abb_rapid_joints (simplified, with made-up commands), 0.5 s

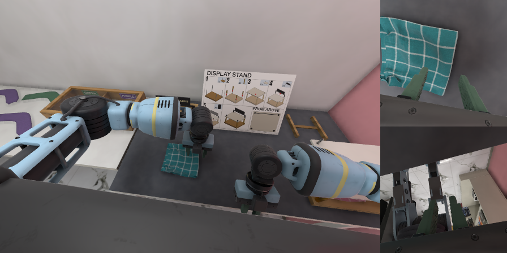R joints 81 44 -93 124 94 -89 80, 225 -165 872, -53 0 -85, 0 -100 0, 22. L joints 93 15 -96 94 76 -83 81, 433 25 865, -1 4 -100, 1 -100 -4, 56. Torso joints 473. Base. Head 8 50. Camera 144 11 1389, 64 9 -77, 14 -99 0
T_ROB_R: MoveAbsJ [80.8,44.1,-92.5,124.5,94.0,-88.9,80.3], v10, fine, tool0;
T_ROB_R: g_MoveTo 22.1;
T_ROB_L: MoveAbsJ [93.3,15.1,-96.5,93.7,75.6,-83.4,80.8], v10, fine, tool0;
T_ROB_L: g_MoveTo 56.0;
Set_torso [473.1];
Set_base [0.0,0.0,0.0];
Set_head [8.0,49.9];

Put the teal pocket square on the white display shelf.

T_ROB_R: MoveAbsJ [80.9,44.1,-92.5,124.4,94.0,-88.9,80.3], v10, fine, tool0;
T_ROB_L: MoveAbsJ [90.0,14.5,-97.9,90.2,72.7,-80.6,79.0], v80, fine, tool0;
T_ROB_L: g_MoveTo 48.0;
Set_base [0.0,-0.1,0.0];
